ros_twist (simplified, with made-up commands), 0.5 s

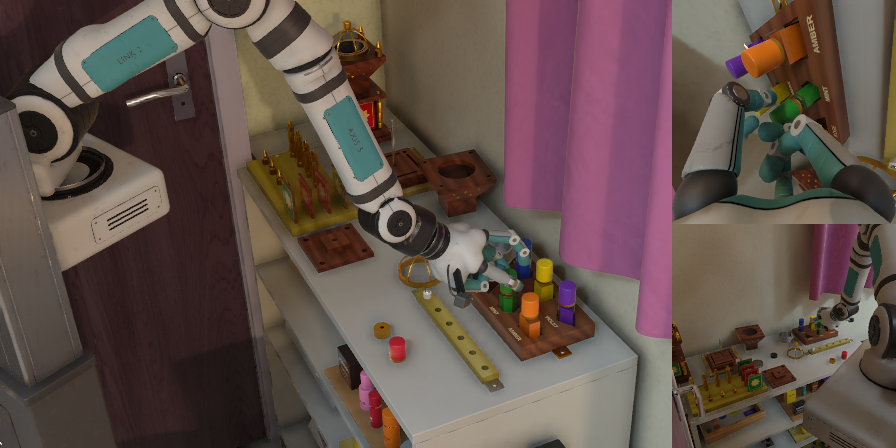R 511 -478 87, 65 -37 -67, 29 93 -23, 31, tips 0 -27 147, -22 7 87, -9 -14 111, -16 22 147, -39 -13 146. Base. Camera -594 -1286 1115, 57 61 -55, 69 -72 -8

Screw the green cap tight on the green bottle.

twist: {linear: {x: 0.001, y: -0.009, z: 0.000}, angular: {x: 0.01, y: -0.01, z: 0.88}}
gripper: {position: 0.033}
thumb: {thumb_x: 0.000, thumb_y: 0.000, thumb_z: 0.000}
index: {index_x: 0.000, index_y: 0.000, index_z: 0.000}
middle: {middle_x: 0.000, middle_y: 0.000, middle_z: 0.000}
ring: {ring_x: 0.000, ring_y: 0.000, ring_z: 0.000}
little: {little_x: 0.000, little_y: 0.000, little_z: 0.000}
cmd_vel: {linear: {x: 0.000, y: 0.000}, angular: {z: 0.000}}
